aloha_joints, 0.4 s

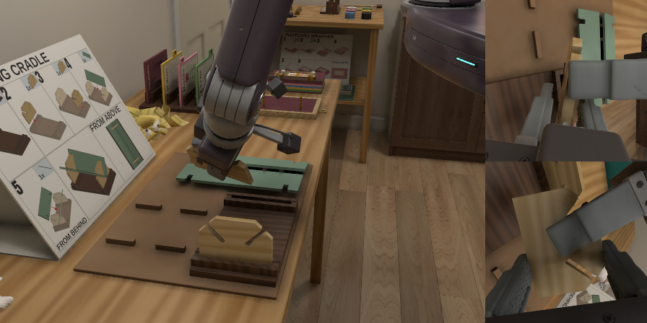R joints 5 34 67 62 99 48 -67, 495 -62 135, 37 71 -60, 31 52 80, 77. L joints -9 71 -7 98 -100 -44 84, 476 -36 133, -2 -70 -72, -53 -60 59, 30. Torso joints 808. Base. Camera 567 754 487, -14 -90 -41, -99 15 0
[-0.164, 1.236, -0.120, 1.717, -1.745, -0.776, 1.461, 0.32, 0.086, 0.590, 1.169, 1.084, 1.731, 0.843, -1.170, 0.82, 0.808, 0.000, 0.000, 0.000]

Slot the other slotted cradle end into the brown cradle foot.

[-0.171, 1.242, -0.117, 1.713, -1.732, -0.772, 1.454, 0.00, 0.087, 0.591, 1.168, 1.083, 1.730, 0.844, -1.170, 0.71, 0.808, 0.000, 0.000, 0.000]
